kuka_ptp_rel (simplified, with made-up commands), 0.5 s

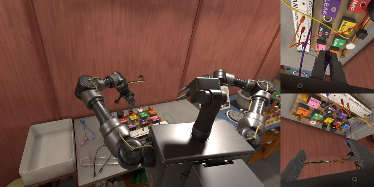R joints 119 50 -104 113 -42 15 104, 558 -161 353, 34 65 -68, -89 45 -1, 90. L joints 114 33 -116 92 -47 24 86, 614 163 245, 15 -45 -88, 95 31 1, 11. Torso joints 720. Camera -329 333 922, 84 -19 -51, -18 -98 7

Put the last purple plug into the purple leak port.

R: PTP_REL {A1 5.27, A2 4.59, A3 -5.88, A4 0.44, A5 -11.77, A6 5.95, A7 -7.57}
L: PTP_REL {A1 -11.40, A2 3.00, A3 -2.96, A4 -0.18, A5 10.63, A6 -6.44, A7 -6.02}
L: GRIP(0.0)
SET_torso({t1 1.5})
